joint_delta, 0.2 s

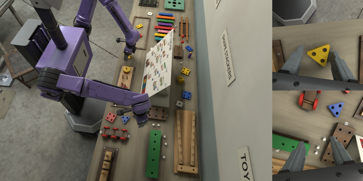R joints 157 16 3 88 7 -83 -3, 531 -320 151, 0 0 -100, -48 88 0, 56. L joints 160 10 14 123 -2 -62 25, 379 203 25, -19 6 -98, 28 96 0, 61. Torso joints 585. Base. Camera 551 -605 950, -6 49 -87, 99 14 1

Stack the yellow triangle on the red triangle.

L488497498502491519496500
